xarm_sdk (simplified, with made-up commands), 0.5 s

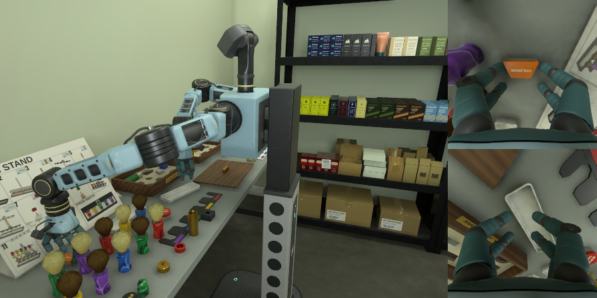R 293 84 71, 0 -1 -100, -71 71 -1, 29, tips 19 -23 131, 19 22 131, -19 22 131, -19 -22 131. L 383 607 20, -4 -1 -100, 99 15 -4, 52, tips 19 34 131, 19 -34 131, -19 -34 131, -19 34 131. Base. Camera -301 1102 553, 36 -88 -30, -93 -37 -1
right.set_servo_cartesian([292.7, 84.4, 70.9, -179.6, -0.2, -134.9])
right.set_gripper_position(218)
right.move_thumb(18.9, -22.7, 131.3)
right.move_index(18.6, 22.2, 131.2)
right.move_middle(-18.6, 22.3, 131.2)
right.move_ring(-18.6, -22.2, 131.1)
left.set_servo_cartesian([383.1, 606.6, 20.0, -177.7, 0.5, 98.8])
left.set_gripper_position(394)
left.move_thumb(18.9, 34.2, 130.9)
left.move_index(18.6, -33.8, 131.3)
left.move_middle(-18.6, -34.1, 131.3)
left.move_ring(-18.6, 34.2, 131.0)
base.move(0.0, 0.0, 0.0)

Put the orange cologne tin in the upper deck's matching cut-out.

right.set_servo_cartesian([292.8, 84.7, 70.8, -179.7, -0.2, -134.9])
right.set_gripper_position(217)
right.move_index(18.6, 22.0, 131.4)
right.move_middle(-18.6, 22.2, 131.2)
right.move_ring(-18.6, -22.1, 131.1)
left.set_servo_cartesian([383.3, 606.9, 19.9, -177.7, 0.4, 98.8])
left.set_gripper_position(206)
left.move_thumb(18.9, 25.0, 131.0)
left.move_index(18.6, -25.3, 131.4)
left.move_middle(-18.6, -25.2, 131.4)
left.move_ring(-18.6, 25.4, 131.0)
base.move(0.0, -0.1, 0.0)
